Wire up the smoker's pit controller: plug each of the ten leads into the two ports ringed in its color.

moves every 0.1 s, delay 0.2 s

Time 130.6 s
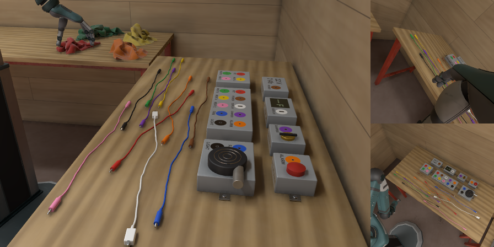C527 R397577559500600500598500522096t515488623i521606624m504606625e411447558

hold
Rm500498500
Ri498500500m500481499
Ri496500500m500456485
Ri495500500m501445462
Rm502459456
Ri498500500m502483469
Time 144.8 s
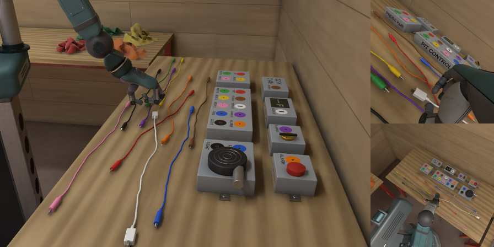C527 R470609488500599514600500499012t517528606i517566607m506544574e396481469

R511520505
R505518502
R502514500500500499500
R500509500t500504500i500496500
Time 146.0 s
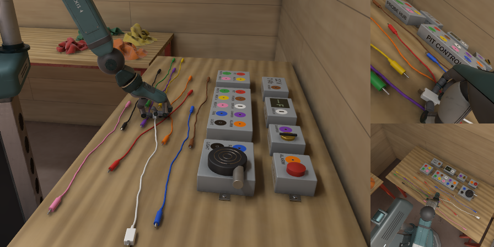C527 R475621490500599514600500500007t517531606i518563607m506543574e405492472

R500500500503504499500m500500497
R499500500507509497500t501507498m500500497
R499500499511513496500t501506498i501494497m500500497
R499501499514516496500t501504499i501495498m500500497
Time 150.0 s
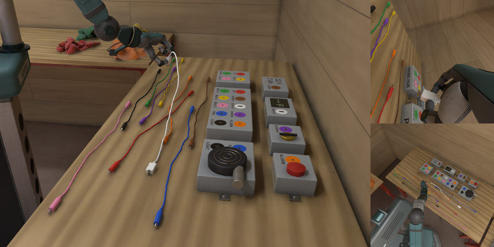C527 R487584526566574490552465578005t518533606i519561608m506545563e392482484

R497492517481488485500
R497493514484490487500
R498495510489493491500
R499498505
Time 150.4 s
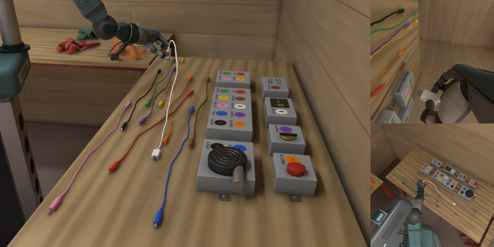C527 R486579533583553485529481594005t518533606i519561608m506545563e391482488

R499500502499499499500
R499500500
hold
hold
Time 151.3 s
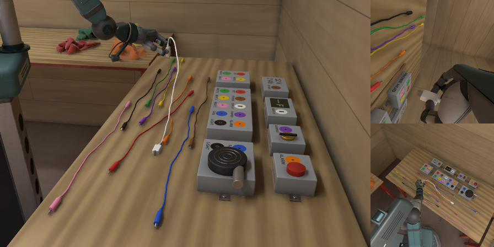C527 R486579534587547485523487596005t518533606i519561608m506545563e390482488

B550500499
B558500499
B563500499
B567500499
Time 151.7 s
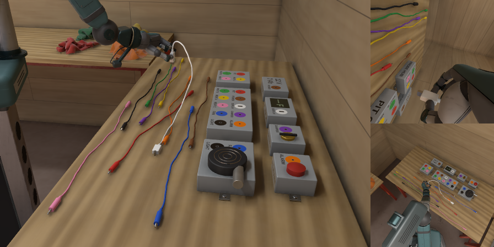C527 R491578516587547485524487596005t518533606i519561608m506545563e395482473

B568500499
B566500498
B562500498
B556500498
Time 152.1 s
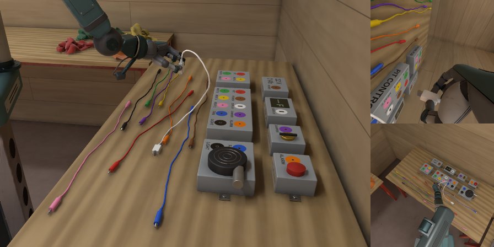C527 R499578488587547485524486596005t518533606i519561608m506545563e402482446

B547500499
R500500501499500500500 B538500499
B527500499
B514500499
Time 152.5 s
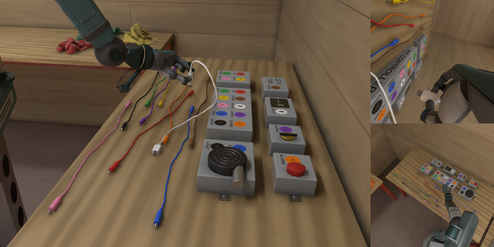C527 R505578465587547485525486596005t518533606i519561608m506545563e408482423

hold
hold
hold
hold
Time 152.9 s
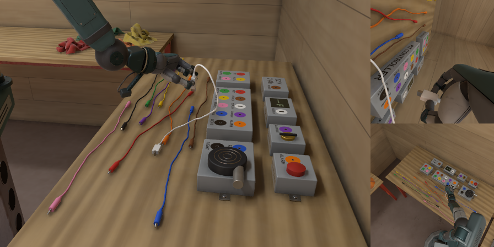C527 R507579460587547484525487596005t518533606i519561608m506545563e410482415

hold
hold
hold
R507503504
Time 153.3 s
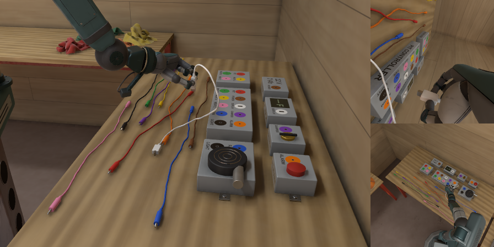C527 R507579460587547484525487596005t518533606i519561608m506545563e410482415

R515506510
R523510517500499500500
R529512522
R535514527500499500500
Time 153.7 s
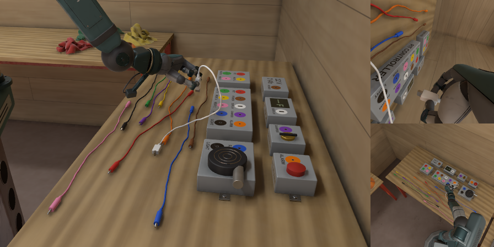C527 R511580463587547484524487596005t518533606i519561608m506545563e412485416

R539516530499498499500
R540517532
R539517532
R535515529500499499500
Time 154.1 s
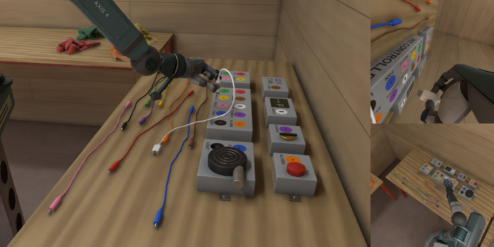C527 R527587474587547485523488597005t518533606i519561608m506545563e420498422

R530513525500499499500
R522509519
R514506513
R506502508
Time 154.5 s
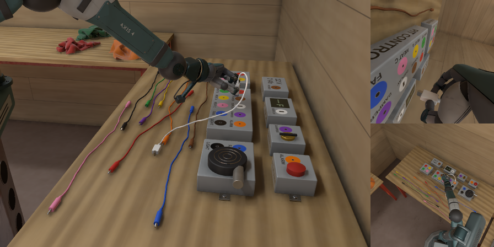C527 R541593485588546486521488597005t518533606i519561608m506545563e427516427

hold
R500500501
hold
R500500500499500500500
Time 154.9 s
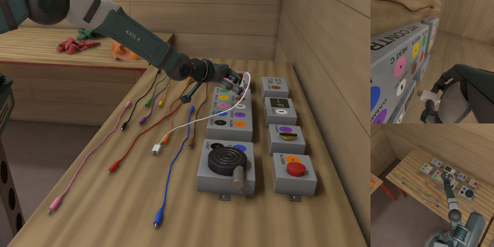C527 R544594487588546487521488597005t518533606i519561608m506545563e428523428

hold
hold
hold
hold
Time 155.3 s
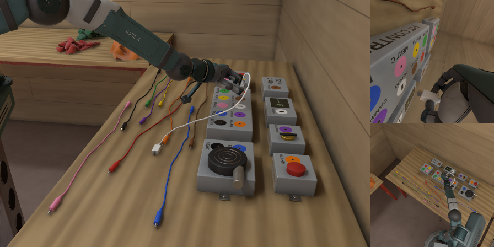C527 R544594487588546487521489597005t518533606i519561608m506545563e428523428

R499500500
R499500501
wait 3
R500505500
R500511500499500500500
R500515500
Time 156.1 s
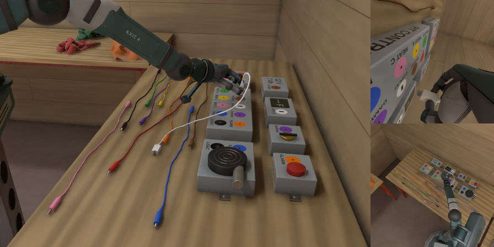C527 R544594488588546487521489597005t518533606i519561608m506545563e428523428

R499514500499499500500
R499511500
R500506500
R500504500500500500500
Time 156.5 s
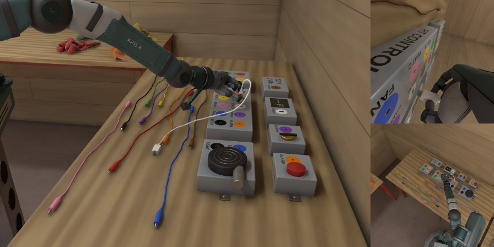C527 R544600488588546486520490597005t518533606i519561608m506545563e429527429

R500503500
R499503500
R499503500500500499500
R500503500499499497500
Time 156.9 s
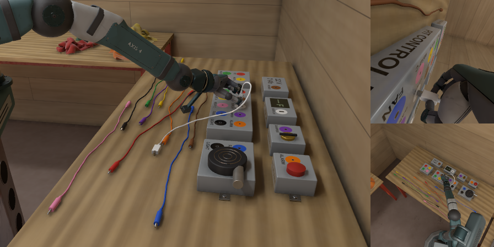C527 R544602488588546486520490597005t517533606i519561608m506545563e429529429

R500502500499499495500
R500502500499499494500
R499501500498499493500
R499501500498499493500
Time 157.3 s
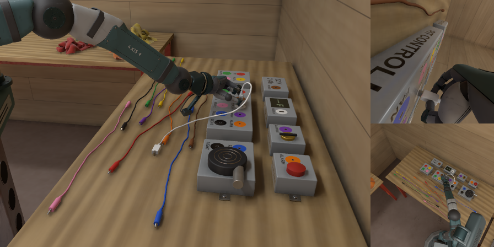C527 R544602488590541487519490598005t517533606i519561608m506545563e429530429

R500501500499499495500
R500501499500500497500
hold
R500501500
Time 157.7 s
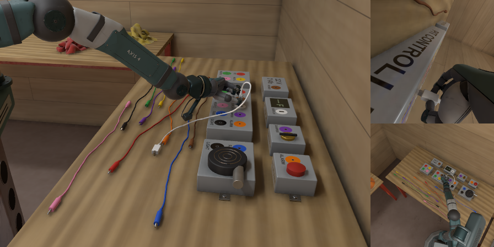C527 R544602488593534488516490598005t517533606i519561608m506545563e430532429

hold
hold
hold
hold
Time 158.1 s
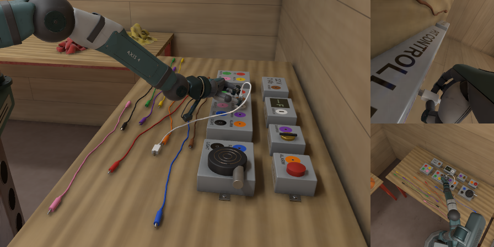C527 R544602488594533488516490598005t517533606i519561608m506545563e430532429

R500503500
R500505500t503515492i503485491
R500506499t504524485i504477484m500500501
R500507499t505527482i501474480
R501508498t507527482m500500499
R501506499i503473479
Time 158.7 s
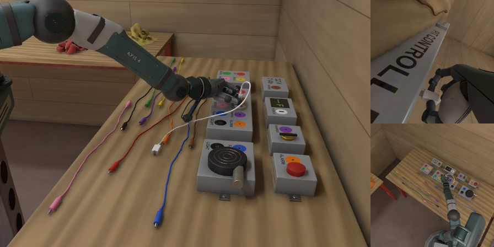C527 R544603488594533488516489598004t515534606i526561608m506545564e430533429

R499506500t508527480
R497506500
R499507500
R502508500
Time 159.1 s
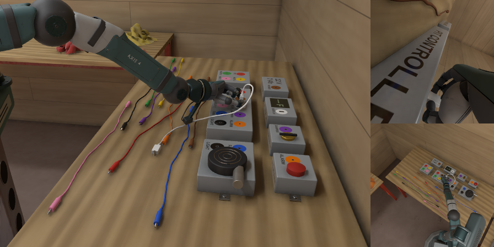C527 R544604487594533488516490598005t515534607i518561608m506545563e430534429

R500509500
R498510500
hold
R500511499499500501500
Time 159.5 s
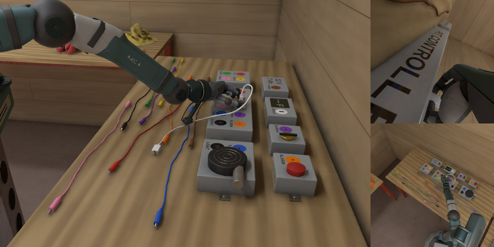C527 R544604487594532488516489598005t516533607i518561608m506545563e430535429

R501511499
hold
hold
R500506499
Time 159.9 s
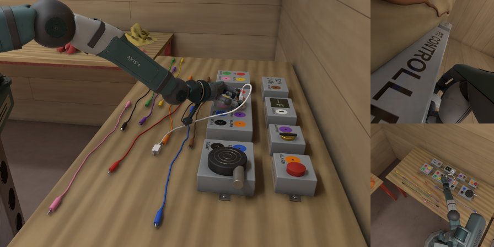C527 R544605488594532488516490598005t515534607i518561608m506545563e430535429

R500502500t505522486i505478486
R500502500t501508496i501492496
Rt500499500i500501500
Rt500497500i500503500
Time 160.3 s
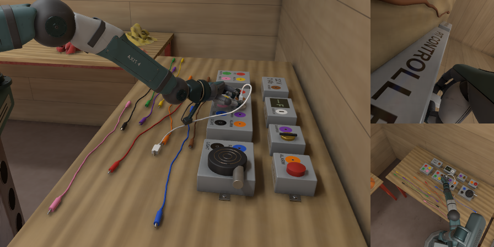C527 R544605488594533488516490598005t515533607i518561608m506545563e430535429

Rt500494502i499505500
Rt501491501i499508499m500499505
Rt502494500i499505499m500499506
Rt502498498m500500506
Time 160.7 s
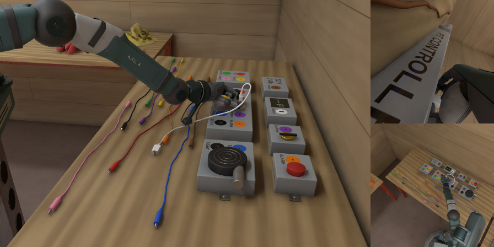C527 R544605488594533488516490598009t514530607i518564608m506545563e430535429

R500498500m500500506
R500494500t501501499m500500505
R500491500m500499504
R500493500
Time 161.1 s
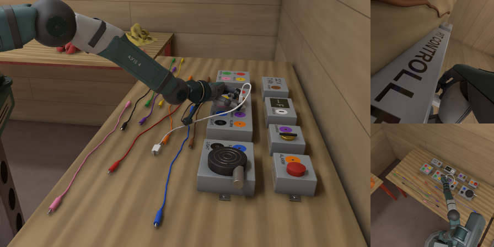C527 R544605488594533488516490598017t516525607i517569608m506544570e430535429

Rm500500501
Ri500499500
hold
hold
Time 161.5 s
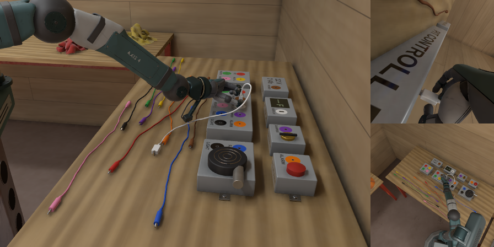C527 R544603488594533488516490598016t517525606i517569608m506543574e430533429

R500497500499500503500
R500493501498500506500
R501489502497500508500
R501488502497500510500
R501489502497501509500
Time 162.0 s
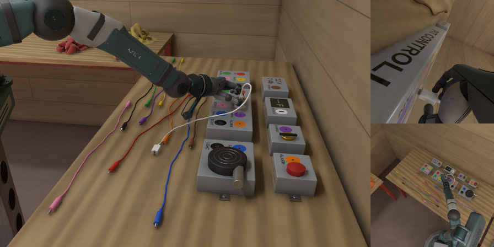C527 R544601488592537487517492598015t517525606i517568608m506544574e429531429

R500491501498500507500
hold
hold
R500500500500500500500
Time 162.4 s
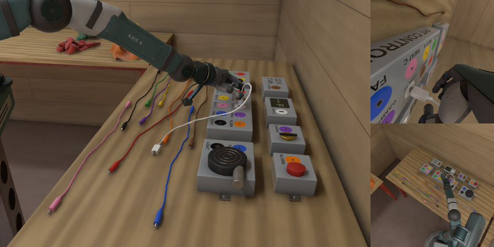C527 R544598488587547485518499598015t517525606i517568608m506544574e429527429

Rt501505500i501495500
hold
Ri501495500
Ri500495500
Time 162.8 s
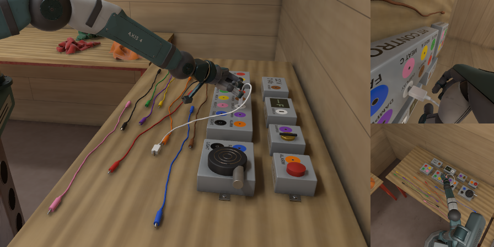C527 R544597488587547485518499598012t517528606i518566608m506544574e429526429

Rt500501500i500495500
Rt500502500i500495500
Rt500503500i501495500
Rt500504500i501495500
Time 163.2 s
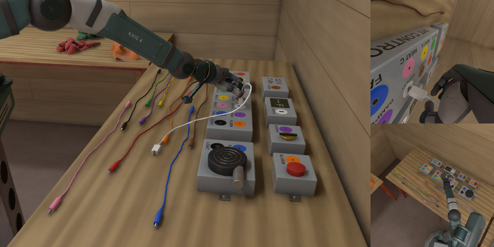C527 R544597488587547485518499598006t518531606i518560608m506544574e429526429

Rt500504500i501495500
Rt500504500i500495500
Ri500495500
Rt500503500i500500499
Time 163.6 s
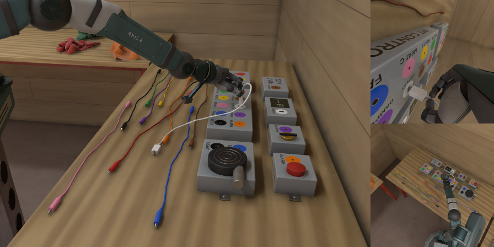C527 R544597488587547485518499598000t518535607i519554608m506544574e429526429

Rt501502498i501497498
Rt501508495i502491495m500500498
Rt502513492i503486492m500500497
Rt502514492i503486491m500500497
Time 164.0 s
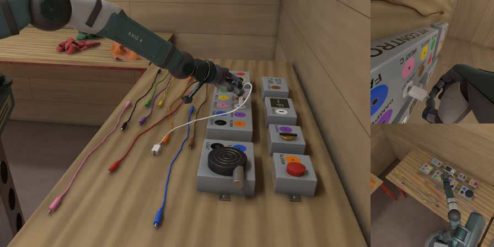C527 R544597488587547485518499598000t518536607i519553608m506544574e429526429

R500502500t502514492m500500497
R501504500t501511494i502490494m500500497
R501506499t501509495i502492495m500500497
R500508499t501510495i502490494m500500497
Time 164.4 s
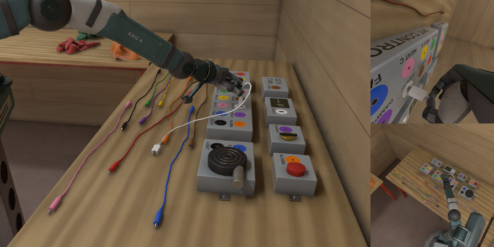C527 R544597489587547485518499598000t517537606i519551607m506544570e429526429

R500509499t502512494i503489493m500500497
R499510499t502513493i503488492m500500497
R500510498t502515492i503487491m500500497
R501511499
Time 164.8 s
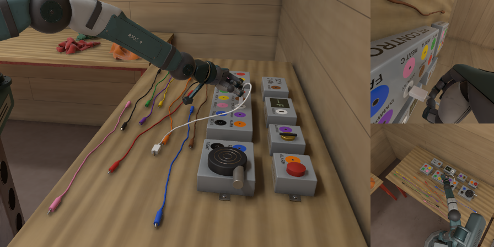C527 R545597489587547485518499598000t517537606i519551607m507544566e429528429

R501512499m500501498
R499513500
R498513499
R499514498
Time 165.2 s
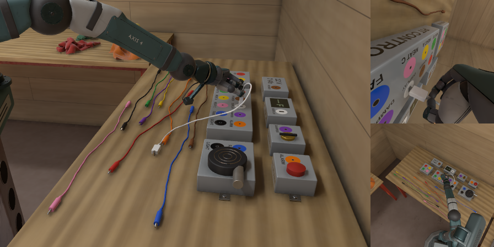C527 R545598489587547485518498598000t516537606i519551607m507544563e429528429

hold
hold
hold
hold
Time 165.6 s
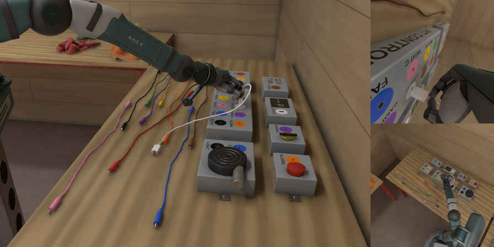C527 R545599489587547485518498598000t516537606i519551608m507545563e429529429

R500510498
hold
R500511498
hold
R500511498499500501500
hold
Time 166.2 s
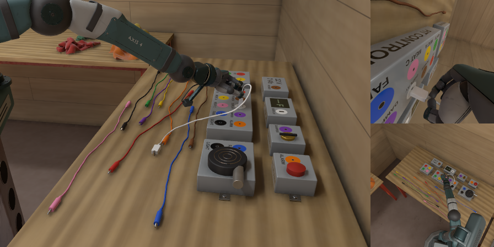C527 R544599488587547485518498598000t516537606i519551608m507545563e429529429

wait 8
R500507499
R500503499t504514493
R500502499t503508496i502493495m500500502
Rt502497500i499507499m500499507
